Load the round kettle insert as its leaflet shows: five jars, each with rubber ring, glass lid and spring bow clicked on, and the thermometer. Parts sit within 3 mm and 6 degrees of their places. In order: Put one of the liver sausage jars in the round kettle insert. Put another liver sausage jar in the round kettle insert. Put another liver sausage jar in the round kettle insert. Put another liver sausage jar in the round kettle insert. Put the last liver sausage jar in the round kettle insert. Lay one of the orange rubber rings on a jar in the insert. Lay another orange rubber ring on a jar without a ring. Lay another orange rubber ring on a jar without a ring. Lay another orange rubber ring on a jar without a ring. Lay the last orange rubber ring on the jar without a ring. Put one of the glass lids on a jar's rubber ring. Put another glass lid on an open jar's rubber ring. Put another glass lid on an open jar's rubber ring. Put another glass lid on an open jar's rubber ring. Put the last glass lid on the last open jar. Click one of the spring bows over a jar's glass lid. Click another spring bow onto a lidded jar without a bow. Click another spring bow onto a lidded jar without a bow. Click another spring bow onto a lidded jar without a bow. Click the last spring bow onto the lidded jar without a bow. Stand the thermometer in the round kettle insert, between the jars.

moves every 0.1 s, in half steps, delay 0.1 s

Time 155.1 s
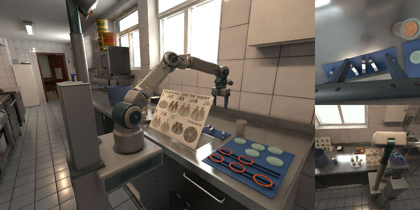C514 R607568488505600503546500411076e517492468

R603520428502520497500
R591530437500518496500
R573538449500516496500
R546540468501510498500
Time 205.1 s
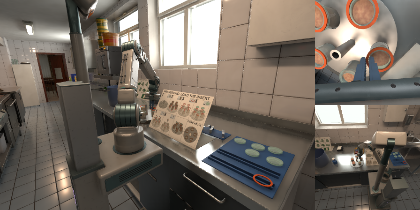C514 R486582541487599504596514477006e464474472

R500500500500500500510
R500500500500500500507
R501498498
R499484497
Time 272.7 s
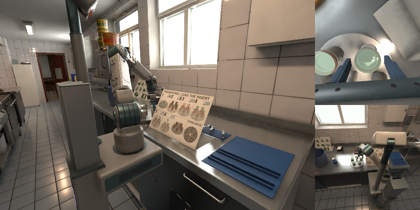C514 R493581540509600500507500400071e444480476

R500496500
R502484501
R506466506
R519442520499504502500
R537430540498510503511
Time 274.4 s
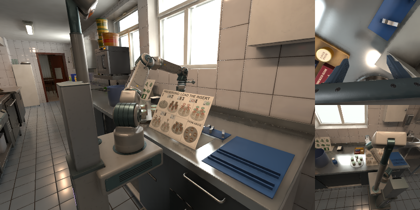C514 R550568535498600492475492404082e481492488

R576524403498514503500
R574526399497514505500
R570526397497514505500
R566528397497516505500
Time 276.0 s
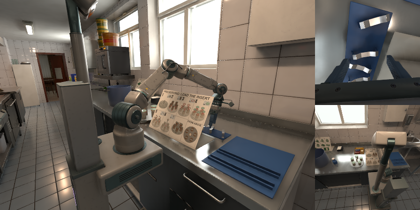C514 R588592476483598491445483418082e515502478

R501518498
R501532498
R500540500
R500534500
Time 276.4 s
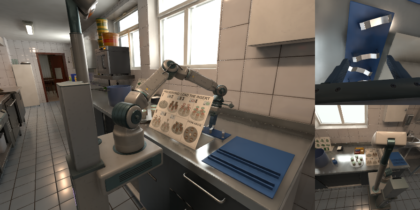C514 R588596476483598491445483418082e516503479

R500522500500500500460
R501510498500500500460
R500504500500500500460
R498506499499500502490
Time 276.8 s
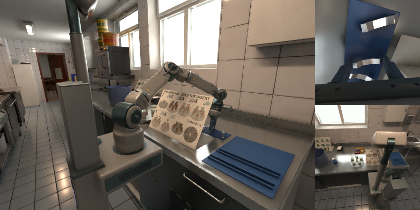C514 R588600476483598491445483418065e517505479

R498504499499500502490
R498492499499500502490
R497476501
R488450509497494501500
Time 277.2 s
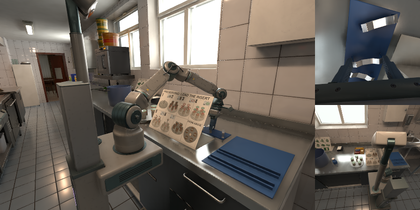C514 R588599476484598492445484418064e517504479

R476424526498488499500e461464503
R452424551500478500500e441458510
R432438574499468502500
R421452586499462502500
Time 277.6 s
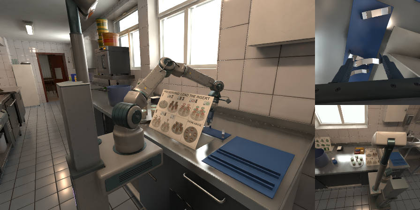C514 R583587481484598490452483414064e510498479

R417458589500460500500
R416462590500460500500
R416464590500462500500e432480514
R416466590500462500500e437486514
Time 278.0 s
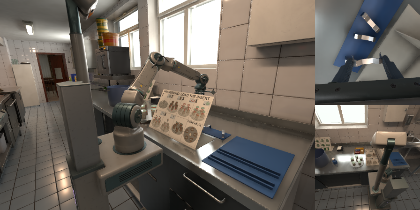C514 R566578500488598485478483404064e494490482

R416468590500460500500e441488510
R415470592500460500500e448492510
R415472592499460502500e453496510
R412474590501458503500e455500511
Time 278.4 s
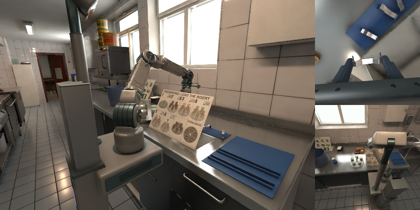C514 R549571519493598482505482402064e482488484

R411476587502458501500
R405480582500458500500
R401482577500458500500
R393488563500460500500
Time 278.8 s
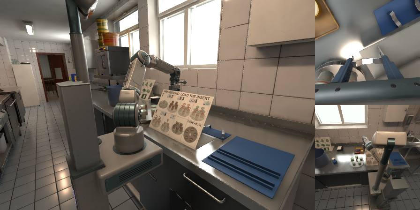C514 R530566537498598480535482408064e472488487

R385494545502464501500
R381504511502470501500e432476477
R387514480500476500500
R412528461500486500500
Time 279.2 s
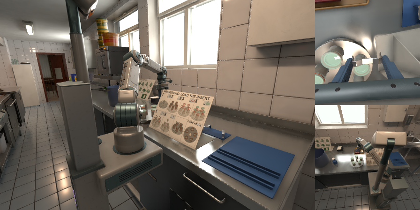C514 R507565547503598481558483420064e460486485

R440540456499494502500
R471542470499498502500
R489532487
R498516496
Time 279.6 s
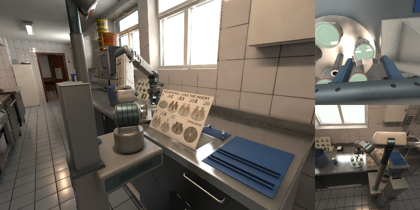C514 R493572540504598481563483424064e452480479

R500506500
hold
hold
R500500500504500505500
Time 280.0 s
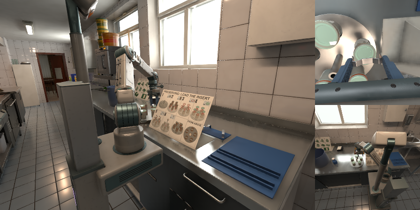C514 R493574539504598481563483424064e452481479

R498502499507500508500
R498508499510500510500
R499516502508502509500
R499522502
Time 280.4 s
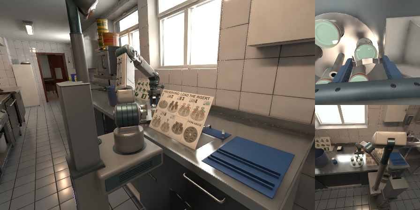C514 R492575539499599486564490424064e454480478

R500524500
R500526500
R500524500
R500522500
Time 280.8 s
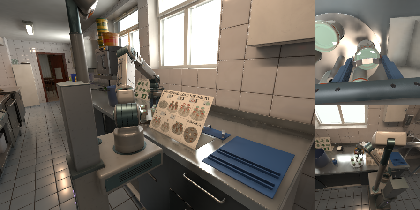C514 R493580540497599487563492423064e455481479

R498522499
R499522502
R499518502
R499506502
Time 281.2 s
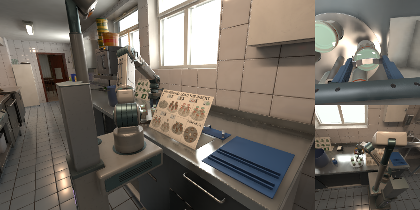C514 R493581539497599488563493423064e455481480

R499492502
R499490502
R500490500
R500494500502500501500
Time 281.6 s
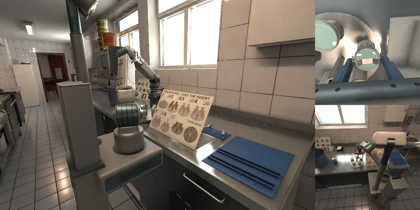C514 R492580540497599487563492423064e455481479

hold
R500498500
R500502500
R500506500500500500514
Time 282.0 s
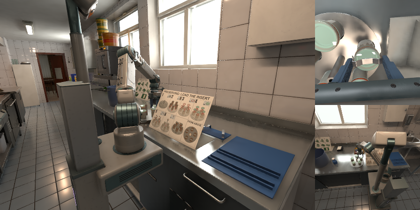C514 R492580540497599487563492423064e455480479

hold
R500502500
hold
R500498500
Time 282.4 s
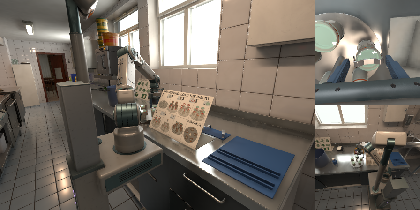C514 R492581540497599487563492423078e456481479

R500484500
R502468501500498500500e494492490
R511446509502492501500e500490488
R524432523502482501503
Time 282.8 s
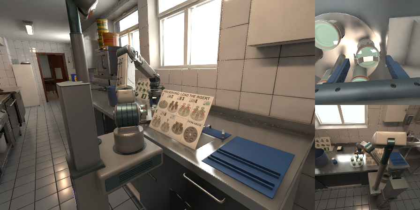C514 R493576540497599487564492424078e455480478

R559440534501464503500
R591462534501450503500
R614482510501450503500
R622490480501456503500
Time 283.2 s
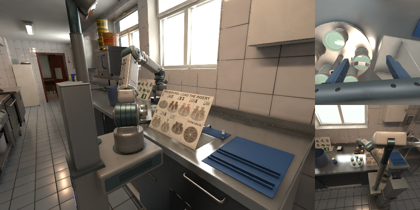C514 R506566546499599487583494444081e462481480

R624498453503462502500
R621504442503464502500
R613512431503466502500e549490479
R607518425504464500500
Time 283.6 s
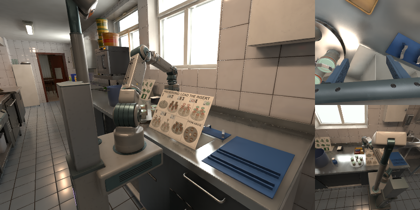C514 R531566536500599489595496469081e475481479

R600522417504464500500
R598524413504464500500
R594528411506464501500
R592532412506462501500
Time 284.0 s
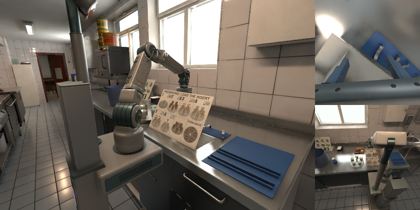C514 R552570519502600492600497494081e486478473

R590534411506462501500
R588536410505462503500e561508470
R586540411505462503500e562512471
R579546414505462503500e565516470
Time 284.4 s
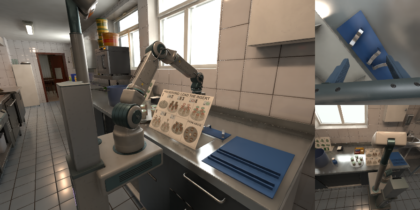C514 R571578500502600497598499521081e498478466

R562554427505468503500
R543558444503478502500
R522548469502488501500
R508534486500494500500
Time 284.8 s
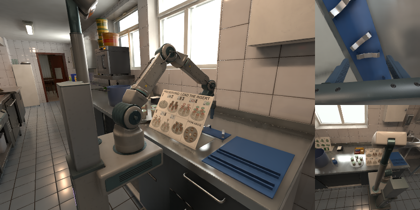C514 R582589486500600500592500540081e511482461

R502518497
hold
hold
hold
hold
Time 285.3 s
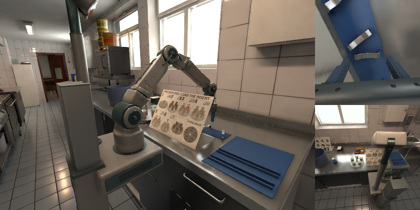C514 R583592485500600500591500542081e513484461

R500508500
R500518500
R500532500
R499540502
R498534499
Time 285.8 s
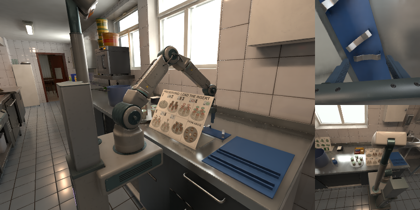C514 R583596485500600500591500542081e515486461

R498522499500500500460
R500510500500500500460
R500504500500500500460
R500502500500500500490
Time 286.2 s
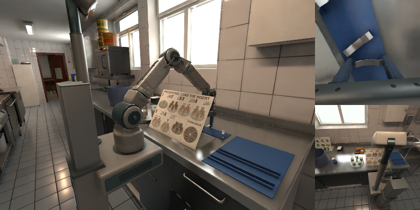C514 R582601485500600500591500542064e517488463

R500500500500500500490
R500486500500500500490
R499468502
R490440513500506500500
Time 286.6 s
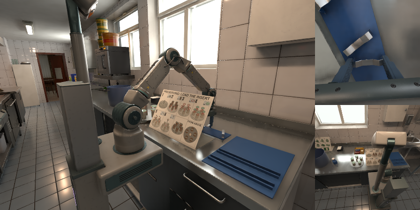C514 R583599485500600500591500542064e516488462

R478420531500512500500
R456418558500520500500e439468514
R437428579500528500500
R424440593500532500500
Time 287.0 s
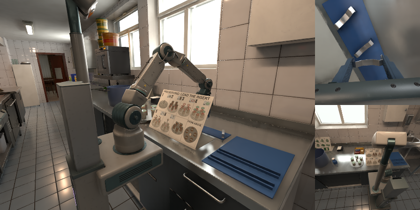C514 R576584493500600500595500532064e508481462

R420448592500532500500
R414452589499532502500
R411454587499534502500
R409458586500534500500
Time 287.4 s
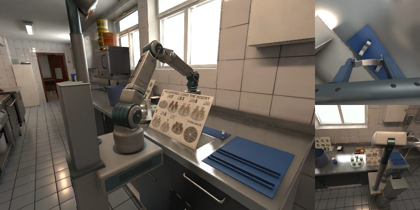C514 R559573513500600500600500508064e495478467

R408462585500534500500e441498526
R406466584500536500500
R401472584500536500500
R395480578500534500500
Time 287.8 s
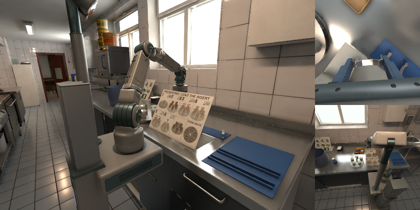C514 R540565531501600500599499483064e482477471

R389486573499534502500
R385492568500534500500
R384498563500534500500
R383500560500532500500e440514521
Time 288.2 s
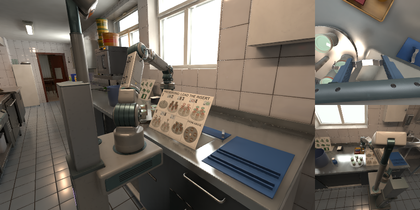C514 R517563546501600500591499460064e471478476

R383502560500532500500e439518523
R381508559502532501500e440522524
R380510556502532501500
R381514554500532500500
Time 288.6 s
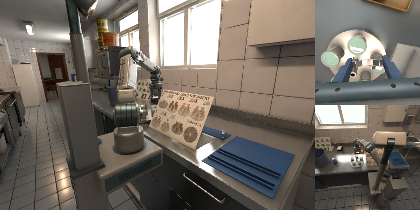C514 R493564559500600500580500439064e459481480

R386518555500530500500
R404530547500526500500
R428540533502520501500
R460540518502512501500
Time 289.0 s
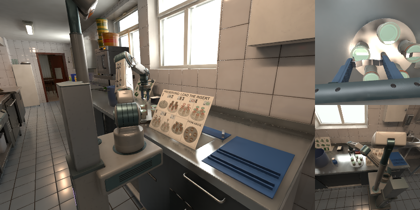C514 R471569569501600499566499425064e449488486

R482532508
R496516502
hold
hold
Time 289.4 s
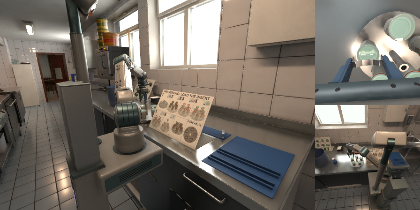C514 R467574571500600500563500422064e446492488

hold
R503510499
R503520499
R502528501
R500528500
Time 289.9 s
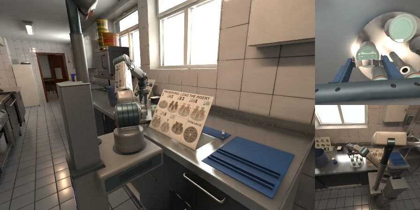C514 R467577571500600500563500422064e446492489

R501528498
R501526498
R500524500
R500524500
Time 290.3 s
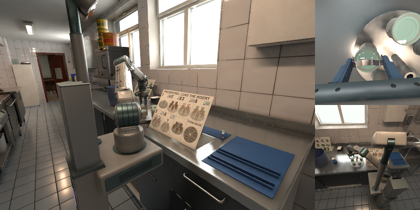C514 R467581571500600501563500422064e446494490

hold
hold
R501508503
R501496503
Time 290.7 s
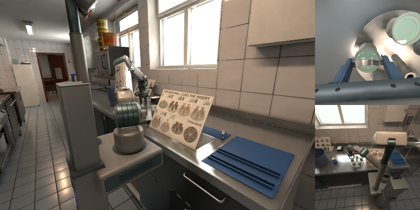C514 R467582571500600501563501422064e446494490

R501492503
R502492501500500500500
hold
hold
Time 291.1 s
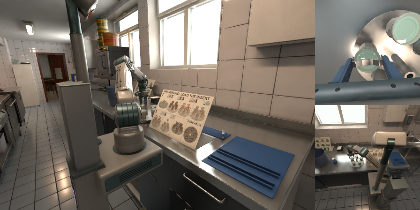C514 R467581571500600499563500422064e446494490

R500502500
R500506500501500498514
R500506500
R500504500500500500500
hold
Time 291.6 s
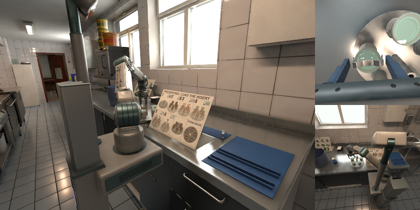C514 R467582571500600500563500422078e446494490

R501496498
R500484500e493496496
R503468499
R516448493500502500500
